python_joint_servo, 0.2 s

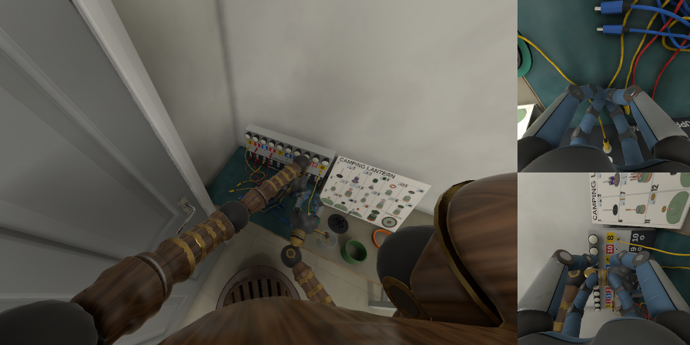R joints -14 -41 -7 121 -101 -56 -33, 432 -328 215, 81 -59 0, 42 57 -70, 36, tips 0 -28 179, 27 0 179, 0 27 179, -28 0 178. L joints -36 42 -29 47 18 -83 -32, 580 -312 26, 4 -3 -100, -2 100 -3, 0, tips 0 10 177, 13 1 177, 0 -7 176, -13 1 179. Torso joints 511. Base. Head -10 54. Camera 105 -16 946, 57 -10 -81, -18 -98 0
right.servo_j([-0.238, -0.708, -0.121, 2.114, -1.764, -0.986, -0.585])
right.gripper.move(0.036)
right.move_thumb(0.000, -0.028, 0.179)
right.move_index(0.027, 0.000, 0.179)
right.move_middle(0.000, 0.027, 0.179)
right.move_ring(-0.028, 0.000, 0.178)
left.servo_j([-0.629, 0.737, -0.515, 0.816, 0.315, -1.442, -0.556])
left.gripper.move(0.000)
left.move_thumb(0.000, 0.010, 0.177)
left.move_index(0.013, 0.001, 0.177)
left.move_middle(0.000, -0.007, 0.176)
left.move_ring(-0.013, 0.001, 0.179)
torso.move(0.511)
base.move(0.000, 0.000, 0.000)
head.move(-0.183, 0.948)

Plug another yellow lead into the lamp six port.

right.servo_j([-0.238, -0.708, -0.121, 2.115, -1.763, -0.985, -0.586])
left.servo_j([-0.647, 0.737, -0.505, 0.801, 0.319, -1.462, -0.506])
left.move_thumb(0.000, 0.009, 0.176)
left.move_index(0.008, 0.000, 0.175)
left.move_middle(0.000, -0.006, 0.175)
left.move_ring(-0.005, 0.000, 0.174)
head.move(-0.182, 0.947)
